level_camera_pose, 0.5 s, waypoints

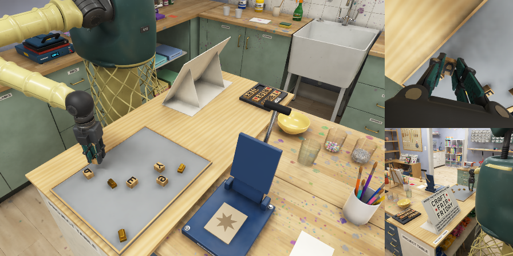R -362 704 726, 0 100 0, 99 0 -13, 25. Base. Camera 770, 0 62 79, 100 0 0
R410676432500600500599500487025 B500500500

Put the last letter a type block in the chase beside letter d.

R419670437500600500597500478016
